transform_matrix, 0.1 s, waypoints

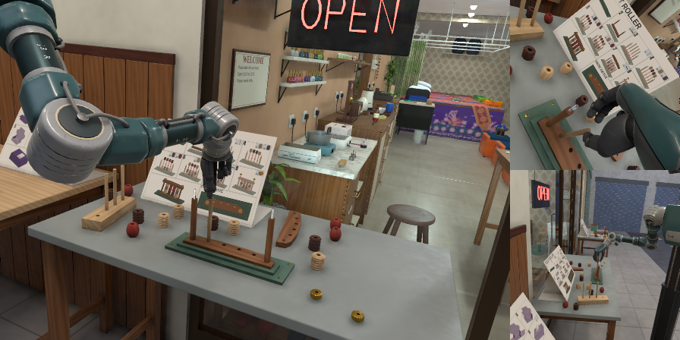R 97 -561 173, 2 -6 -100, 96 -26 4, 21, tips 15 29 124, 24 65 125, 6 65 125, -10 42 64, -21 39 59. Base. Camera -784 -303 504, 88 -38 -28, -37 -93 9
matrix: 0.262 0.965 0.023 0.097 0.963 -0.260 -0.064 -0.561 -0.056 0.039 -0.998 0.173; gripper: 0.021; thumb: 0.015 0.029 0.124; index: 0.024 0.065 0.125; middle: 0.006 0.065 0.125; ring: -0.010 0.042 0.064; little: -0.021 0.039 0.059
base: 0.000 0.000 0.000

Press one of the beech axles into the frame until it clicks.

matrix: 0.258 0.959 0.120 0.089 0.966 -0.251 -0.064 -0.566 -0.031 0.133 -0.991 0.176; thumb: 0.015 0.027 0.124; middle: 0.007 0.065 0.125; ring: -0.010 0.041 0.065
base: 0.000 -0.001 -0.001
